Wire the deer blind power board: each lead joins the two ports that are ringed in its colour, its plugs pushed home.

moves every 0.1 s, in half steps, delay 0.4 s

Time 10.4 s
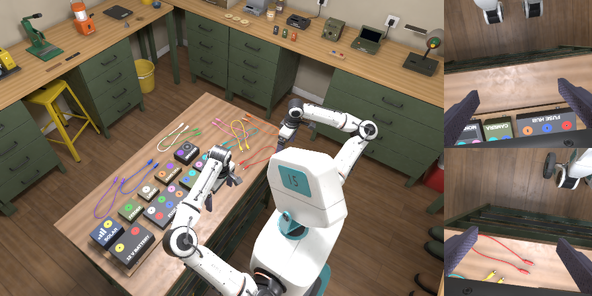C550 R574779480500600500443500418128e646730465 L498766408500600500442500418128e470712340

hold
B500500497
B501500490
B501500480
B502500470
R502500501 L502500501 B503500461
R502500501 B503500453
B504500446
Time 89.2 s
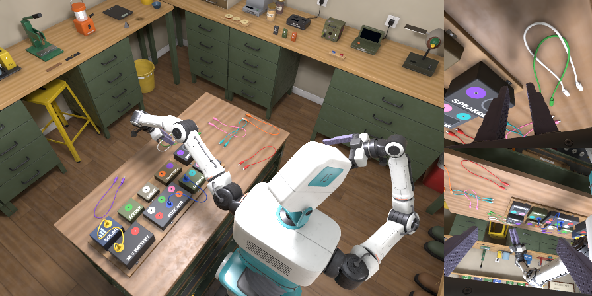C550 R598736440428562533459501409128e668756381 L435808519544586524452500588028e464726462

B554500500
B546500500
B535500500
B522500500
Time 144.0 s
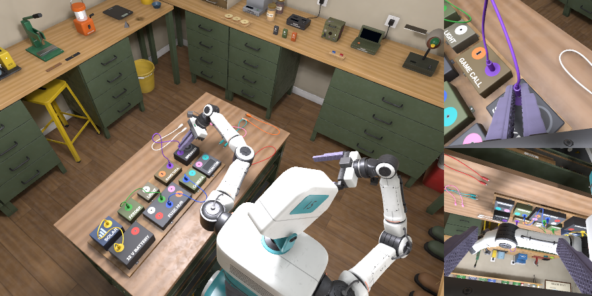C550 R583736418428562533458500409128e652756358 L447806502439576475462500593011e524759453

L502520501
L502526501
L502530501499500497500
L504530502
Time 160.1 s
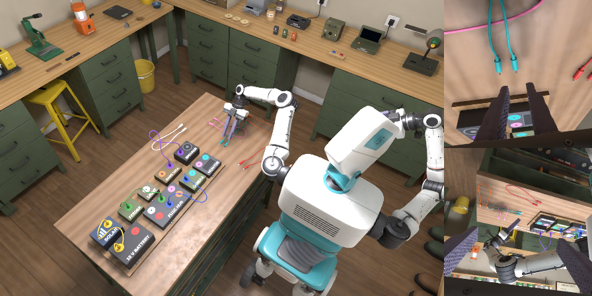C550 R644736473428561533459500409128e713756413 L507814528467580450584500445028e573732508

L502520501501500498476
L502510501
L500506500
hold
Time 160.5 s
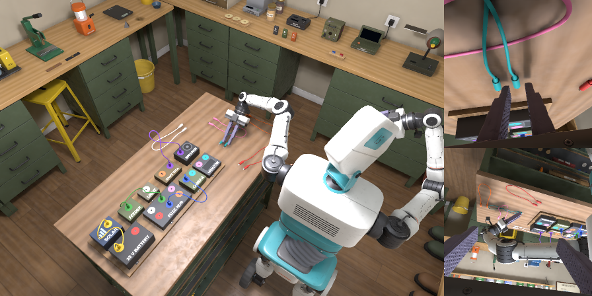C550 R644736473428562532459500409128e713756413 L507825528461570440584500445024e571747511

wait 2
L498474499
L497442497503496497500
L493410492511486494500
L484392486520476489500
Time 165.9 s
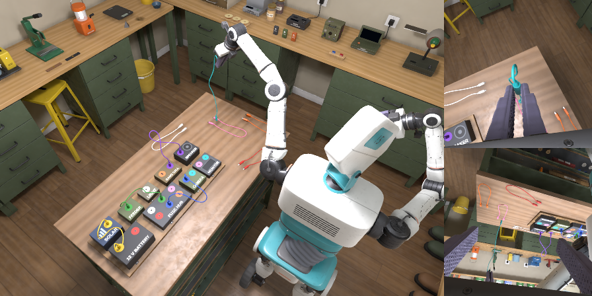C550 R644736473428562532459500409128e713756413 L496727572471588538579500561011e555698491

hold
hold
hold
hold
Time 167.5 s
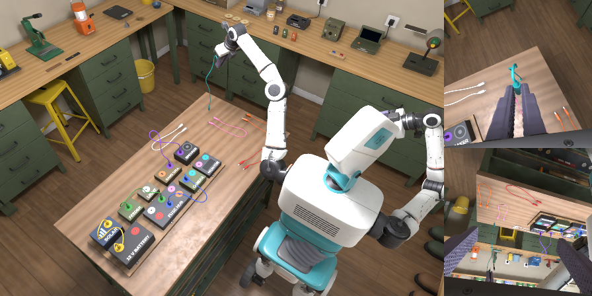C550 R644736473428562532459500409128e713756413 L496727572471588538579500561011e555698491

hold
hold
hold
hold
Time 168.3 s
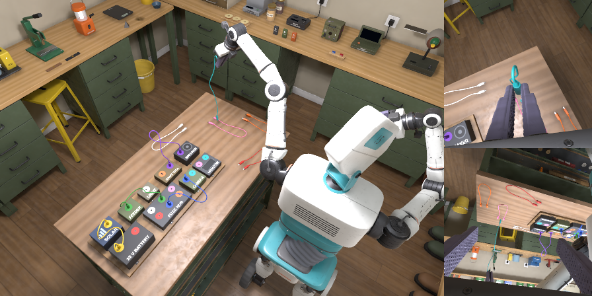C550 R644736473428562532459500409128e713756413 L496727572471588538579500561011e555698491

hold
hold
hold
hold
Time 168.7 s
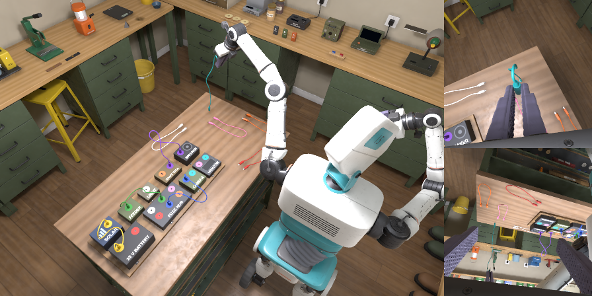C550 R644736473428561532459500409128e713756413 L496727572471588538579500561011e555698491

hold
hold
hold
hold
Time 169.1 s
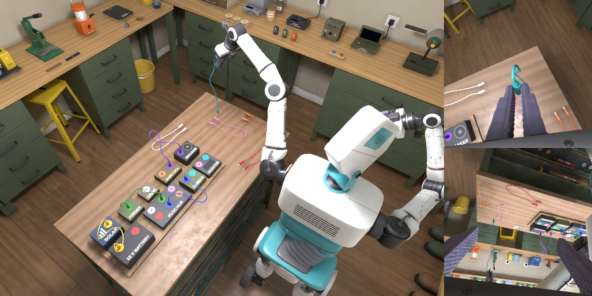C550 R644736473428561532459500409128e713756413 L496727572471588538579500561011e555698491

hold
hold
hold
hold
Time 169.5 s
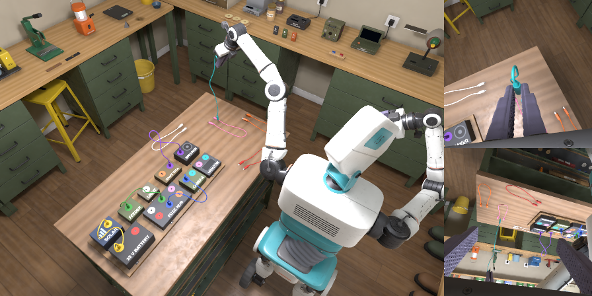C550 R644736473428562532459500409128e713756413 L496727572471588538579500561011e555698491

hold
hold
hold
hold
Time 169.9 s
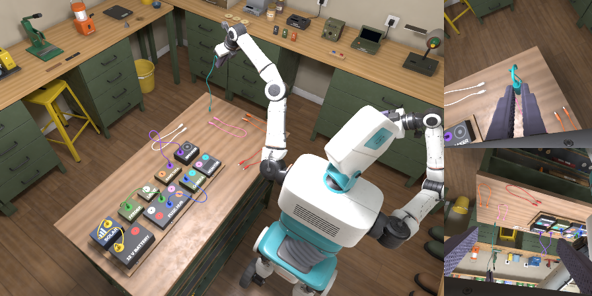C550 R644736473428561532459500409128e713756413 L496727572471588538579500561011e555698491

hold
hold
hold
hold
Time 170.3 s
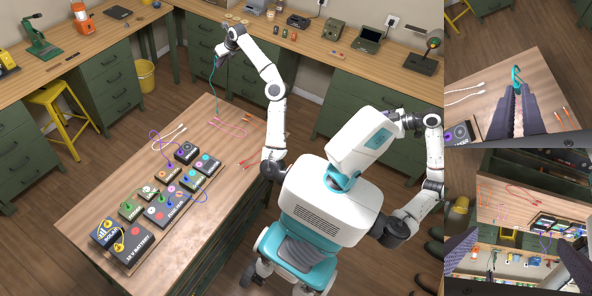C550 R644736473428562532459500409128e713756413 L496727572471588538579500561011e555698491

hold
hold
L483494479
L464496458499496502500
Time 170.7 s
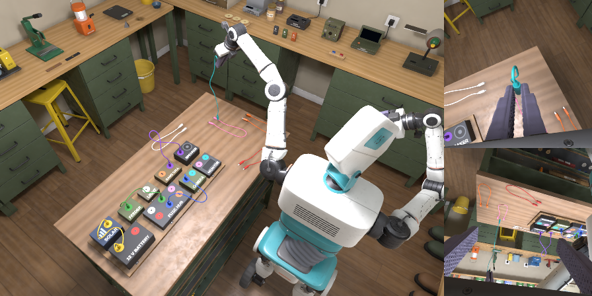C550 R644736473428561532459500409128e713756413 L496727572471588538579500561011e555698491

L451520438501486503500
L444546429502474501500
L443560426501468503500
L443566428501468503500
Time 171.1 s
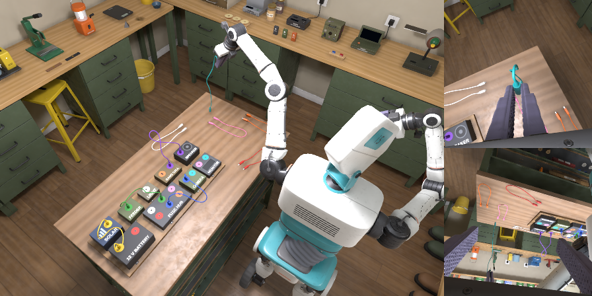C550 R644736473428562532459500409128e713756413 L494727571471588538579500561011e555698490

L444568429501468503500e523508502
L447568428500468504500e520510505
L450566422500468504500
L455562416500468504500
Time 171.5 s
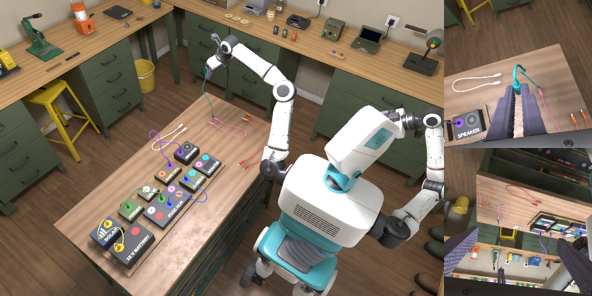C550 R644736473428562532459500409128e713756413 L483735556464587534568500573011e563695486

L462556410502468505500
L468550406501466507500
L476540402501466507500
L485534397501468507500
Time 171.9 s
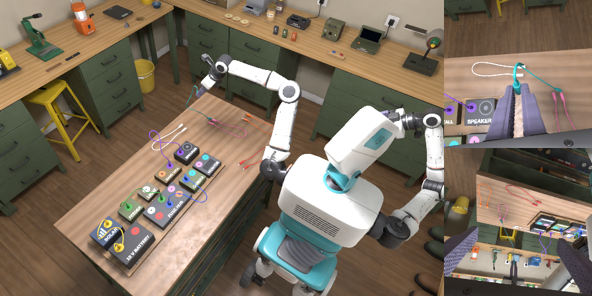C550 R644736473428562532459500409128e713756413 L471750539455586525548500588011e568697487

L494528392500466509500
L501526391500466511500
L503534396498466510500
L502548402498466510500e519530517
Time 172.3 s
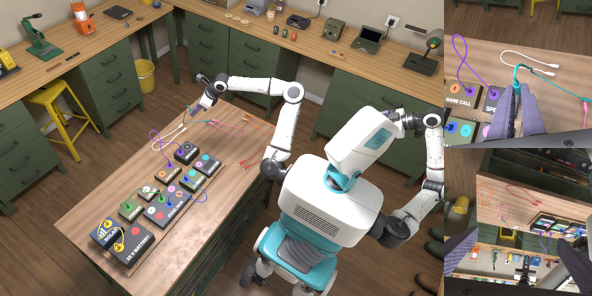C550 R644736473428562532459500409128e713756413 L463762518446583514524500597011e572701489

L504566414498466510500
L504580427497466512500
L503584444497468512500
L502580461498472510500
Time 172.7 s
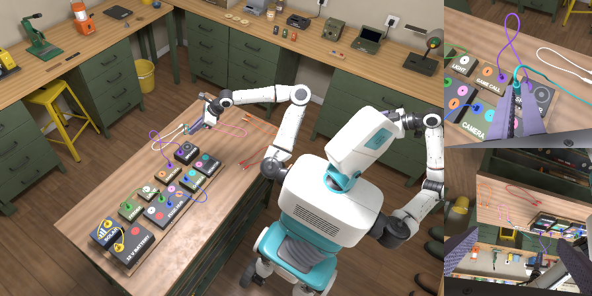C550 R644736473428562532459500409128e713756413 L463769494438579499499500600011e579705491

L501566474497478507500
L501552483498484505500
L501528494
L501508498500498500500
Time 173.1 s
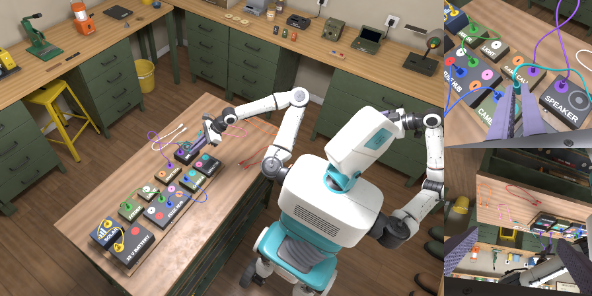C550 R644736473428562532459500409128e713756413 L464785478434572481474500596011e581717498

hold
hold
hold
hold
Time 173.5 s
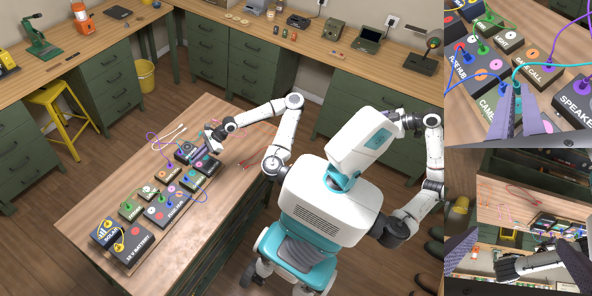C550 R644736473428562532459500409128e713756413 L464796474433569472462500592011e580729504

L499498502
hold
hold
hold
hold
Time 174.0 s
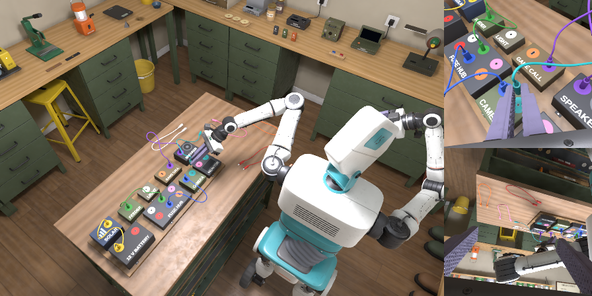C550 R644736473428561532459500409128e713756413 L464797474433569472461501592011e580729504

L504518495
L506538492
L504544491503500499500
L503542493
L502532495
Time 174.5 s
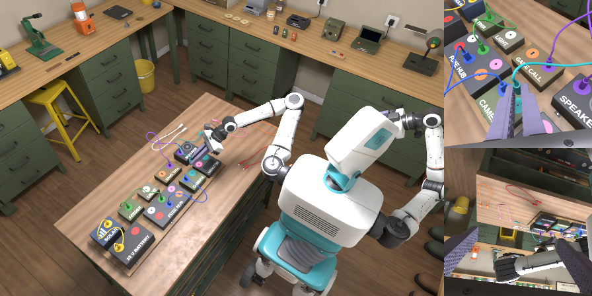C550 R644736473428561532459500409128e713756413 L464797474433569472462500592011e580729504

L501522498
L500518500
L500516500
L500514500
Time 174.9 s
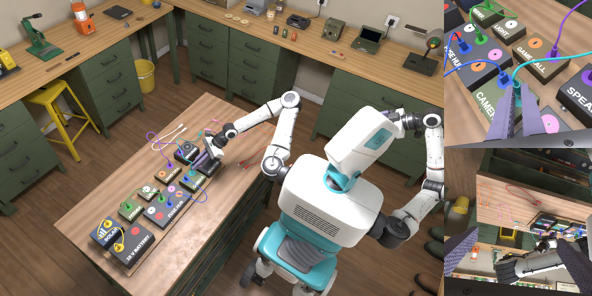C550 R643736473428561532459500409128e713756413 L465806472434570473461500592011e577727505

L500514500
L500516500
L500520500
L502520501
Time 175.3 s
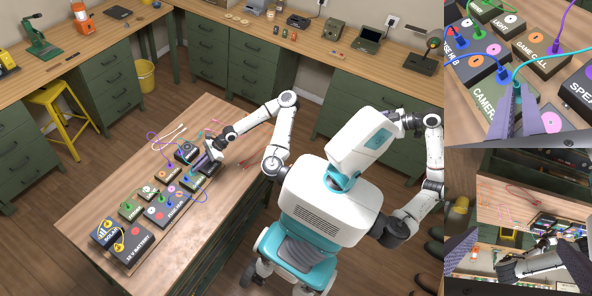C550 R644736473428561532459500409128e713756413 L465810472434570473462500592011e574727506

L502524501
L502526501
L504530502
L504536502
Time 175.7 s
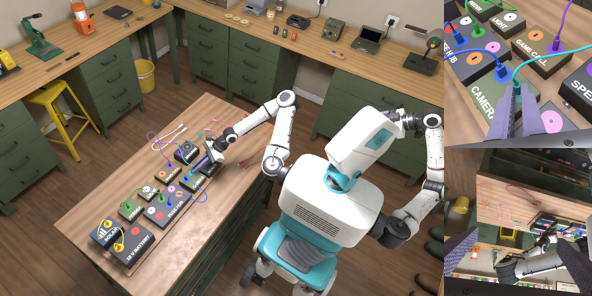C550 R644736473428561532459500409128e713756413 L465812472433569473462499592011e573727506

L505542502
hold
hold
hold
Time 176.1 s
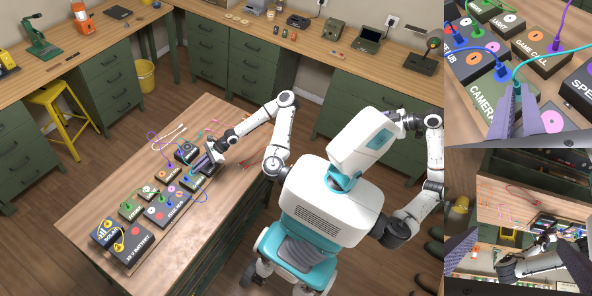C550 R644736473428561533459500409128e713756413 L465813472430566473462498592011e572728507

L504518502501500494500
L502502501501500498517
L502498501
L502496501502500501500
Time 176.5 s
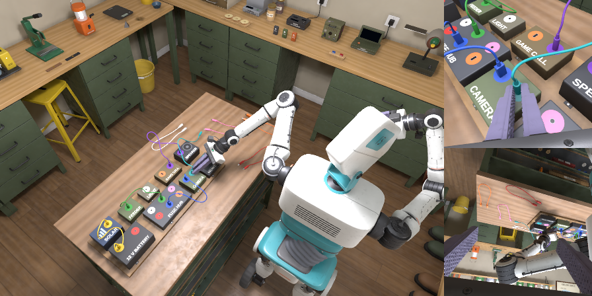C550 R644736473428561533459500409128e713756413 L465813472430566472462499593011e572728507

hold
hold
hold
L502498501
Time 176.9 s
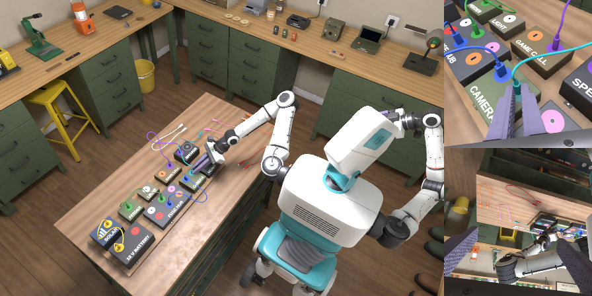C550 R643736473428562532459500409128e713756414 L465813472430566472463499593011e573728506

L513484506498500499500
L527464512497498497500
L542436519501496494500
L546414521506494487500
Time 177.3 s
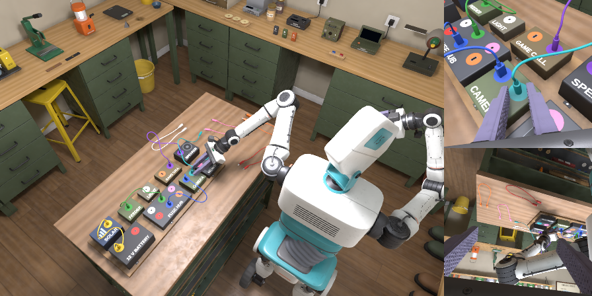C550 R644736473428561532459500409128e713756414 L465813472429565473463498593028e573727506

L536402516511488476500
L526398516514484469500
L511396514516484465500
L501398518517484466500e431410488
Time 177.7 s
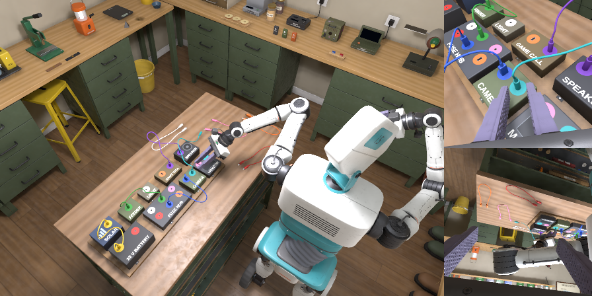C550 R644736473428562532459500409128e713756414 L472802475432568472461499592028e588735503

L494416543519482467500e418424492
L489440572518482469500
L487476593520484470500
L486508603523484469500
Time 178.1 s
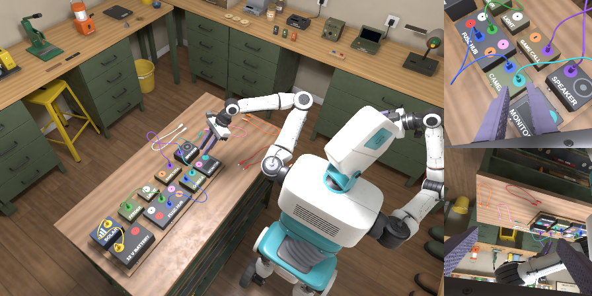C550 R644736473428561532459500409128e713756414 L477779479454585475451499587028e586721498

L488530604525484470500
L489542602527484470500
L488552600528484471500
L488560595530484472500
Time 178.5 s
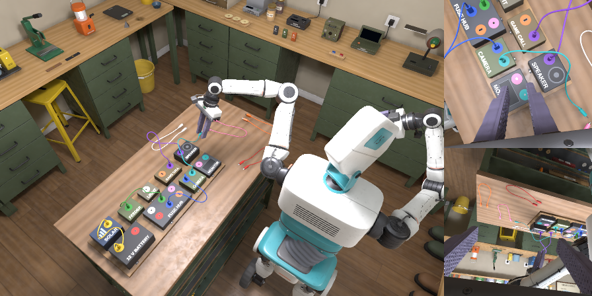C550 R644736473428561533459500409128e713756413 L475768495478596484440500580028e567709498

L489568592529484474500
L491572588531482475500e424516494
L491576584533482475500e427518491
L491578579532484477500
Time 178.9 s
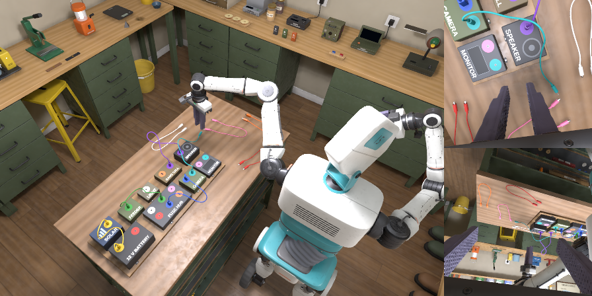C550 R644736473428561533459500409128e713756413 L473778517501600500430501571028e547709499

L491576573531484481500
L493570565530484483500
L495556550524488487500
L495542535518492490500
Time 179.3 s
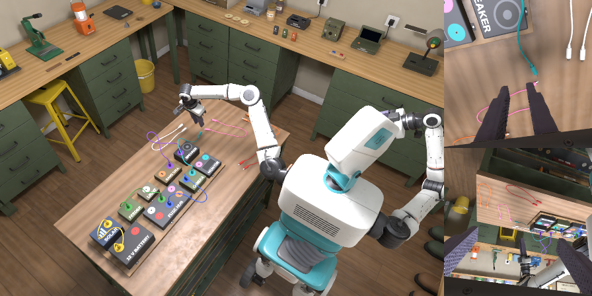C550 R644736473428561532459500409128e713756413 L471793535519595523421501562028e531713498

L495524520511494496500
hold
hold
L500500500502500501500
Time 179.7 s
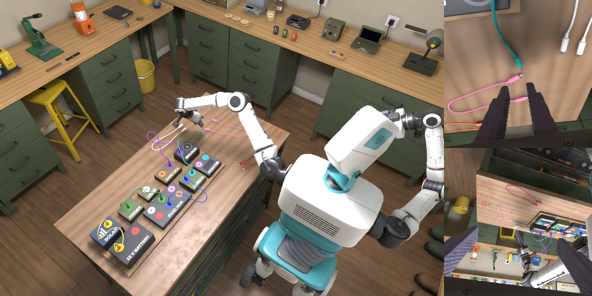C550 R643736473428561532459500409128e713756413 L470807547527587541416501554028e519720497

hold
hold
L503526499503488497500
L503552497506476496500
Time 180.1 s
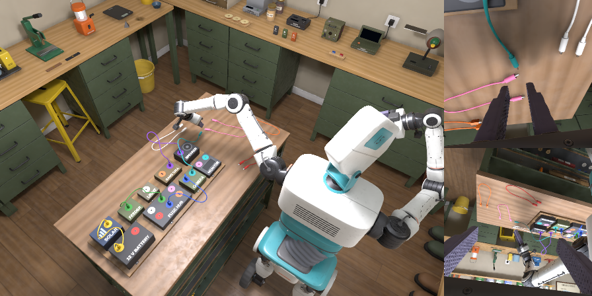C550 R644736473428561532459500409128e713756413 L470809549527585545415500552028e516721497

L501560498506474496500
L500556500503478497500
L501548498503488499500
L501540498
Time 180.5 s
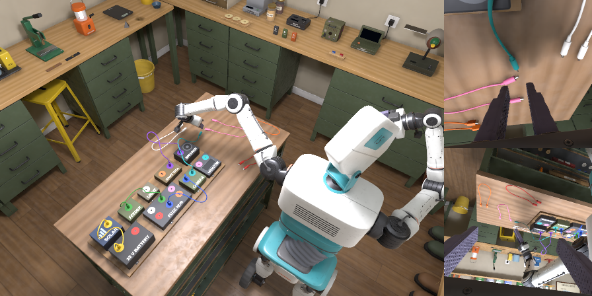C550 R644736473428561532459500409128e713756413 L470813549526584548412500547028e516721497

L500528500
L500518500
L500508500
hold
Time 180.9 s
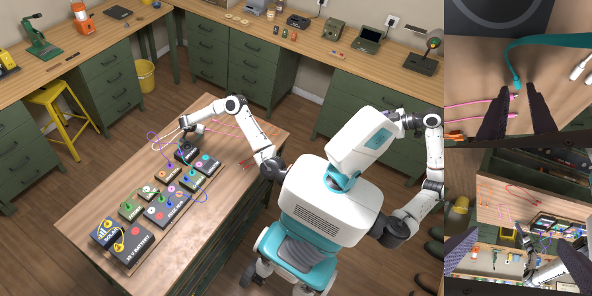C550 R644736473428562532459500409128e713756413 L470824548520582554406500535028e515723497

L500500500500500500472
hold
hold
hold
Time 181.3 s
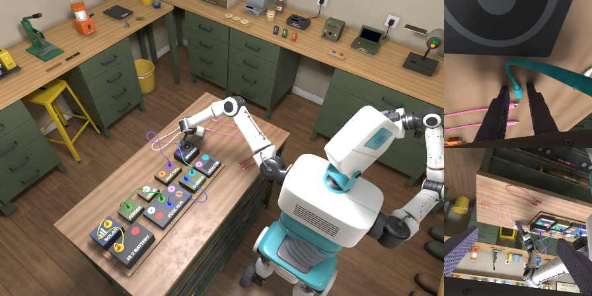C550 R644736473428561532459500409128e713756413 L470828548520582554406500535028e513726497

hold
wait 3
L501472494497500501500
L502440486492500503500
L505416478476500509500
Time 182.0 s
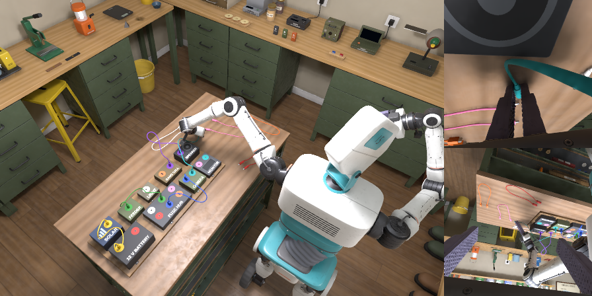C550 R644736473428561532459500409128e713756413 L470828548520582554406500535011e513726497

L506402472458502514500
L507396470451502517500
L505398465450500519500
L505404454451500517500
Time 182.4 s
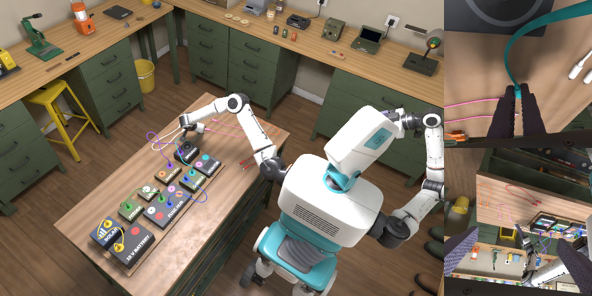C550 R643736473428562532459500409128e713756413 L470819546518585550406500535011e517722497

L509410442451500517500
L511422428450500519500
L512434415450500519500
L512452405451500517500e545516512
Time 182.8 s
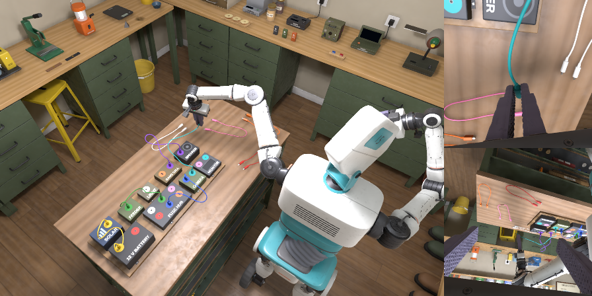C550 R644736473428562532459500409128e713756413 L472796539506598516407500536011e536717502

L512472400451500517500e550528516
L512510405448500518500e555556525
L509548416448500518500
L507574442453500516500
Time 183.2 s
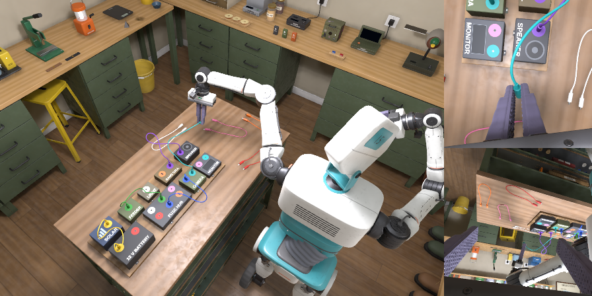C550 R644736473428562532459500409128e713756413 L474779522491597479407499536011e547719505

L503580469460500515500
L500570485468500512500
L501552494477500507500
L502528496489500504500
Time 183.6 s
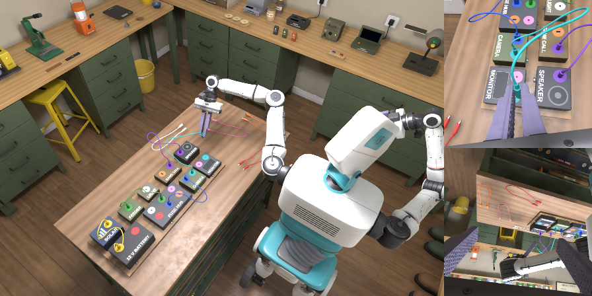C550 R644736473428562532459500409128e713756413 L477784503479581445407500536011e559730510

hold
hold
L500500500
hold
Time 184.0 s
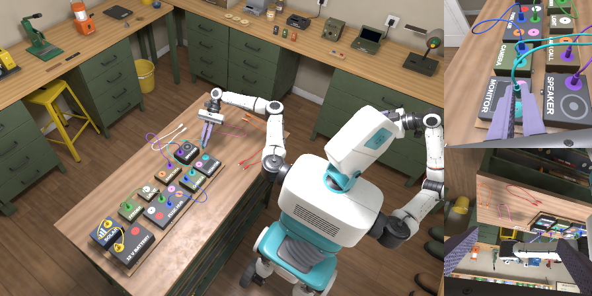C550 R644736473428562532459500409128e713756413 L477798499473564428406500535011e562749513

hold
L505518498
L511538494
L511542494e509514500
